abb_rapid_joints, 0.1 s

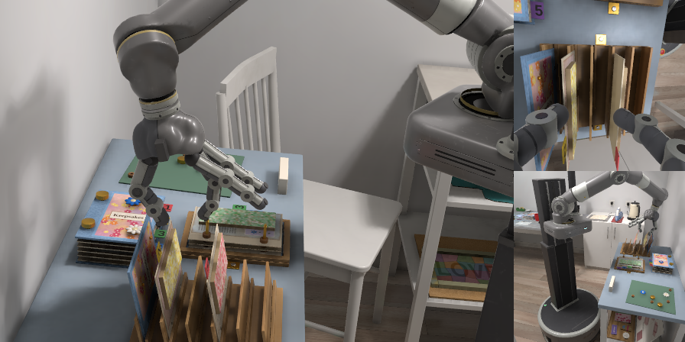R joints -37 56 40 73 -51 89 -163, 338 541 194, -22 -15 -97, -80 -54 26, 47, tips 0 -45 176, 30 121 160, 0 25 178, -30 124 157. Torso joints 830. Base. Camera -428 1441 866, 51 -73 -45, -79 -60 7
MoveAbsJ [-37.1,56.0,40.1,73.1,-51.3,88.6,-163.4], vmax, fine, tool0;
g_MoveTo 47.4;
Set_thumb [0.0,-45.4,176.2];
Set_index [30.3,121.4,160.0];
Set_middle [0.0,25.3,178.0];
Set_ring [-30.3,124.4,156.9];
Set_torso [830.5];
Set_base [0.0,0.0,0.0];

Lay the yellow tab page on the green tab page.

MoveAbsJ [-41.5,59.6,38.6,64.1,-53.1,94.4,-166.9], vmax, fine, tool0;
g_MoveTo 33.9;
Set_thumb [0.0,-33.4,176.2];
Set_index [30.3,124.4,157.1];
Set_middle [0.0,21.3,178.0];
Set_ring [-30.3,124.4,156.8];
Set_base [0.2,0.0,0.0];
